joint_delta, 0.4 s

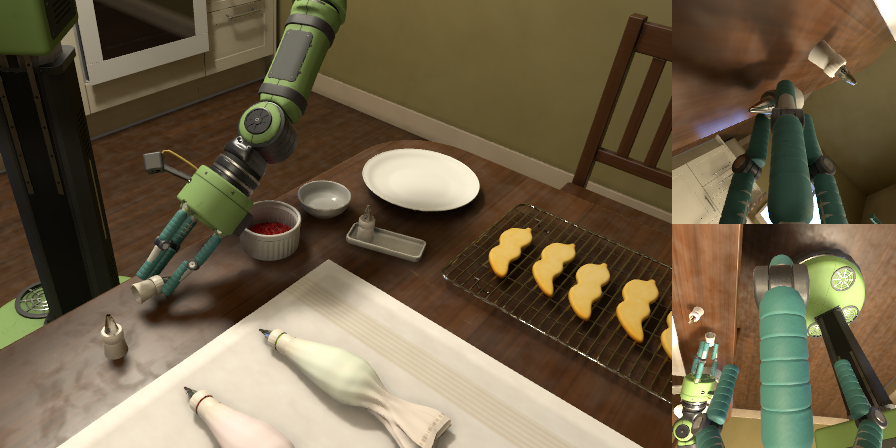R joints 109 11 -87 79 -73 100 -111, 477 2 295, 0 0 -100, 0 -100 0, 102. L joints 42 94 -84 114 158 -18 50, 395 307 42, 51 -60 -62, 86 32 40, 28. Torso joints 661. Camera 975 457 551, -80 10 -59, 8 100 6

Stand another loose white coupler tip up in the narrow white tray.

L502504520499434470483490
